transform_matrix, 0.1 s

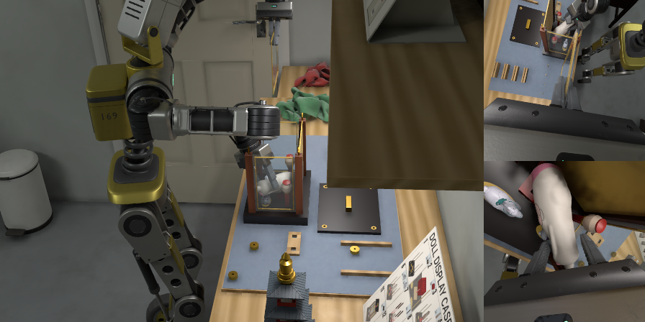R 354 -123 108, 31 -32 -89, 64 -62 45, 58. L 431 228 415, -12 -52 -84, -98 22 1, 3. Base. Camera 217 -1663 1186, 4 84 -54, 99 -8 -6
right matrix: 0.697 0.645 0.315 0.354 0.717 -0.618 -0.322 -0.123 -0.013 0.450 -0.893 0.108; gripper: 0.058
left matrix: -0.184 -0.975 -0.124 0.431 -0.823 0.222 -0.523 0.228 0.537 0.006 -0.843 0.415; gripper: 0.003
base: 0.000 0.000 0.000

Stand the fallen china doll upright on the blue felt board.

right matrix: 0.697 0.644 0.314 0.354 0.717 -0.618 -0.323 -0.123 -0.014 0.450 -0.893 0.108; gripper: 0.050
left gripper: 0.000
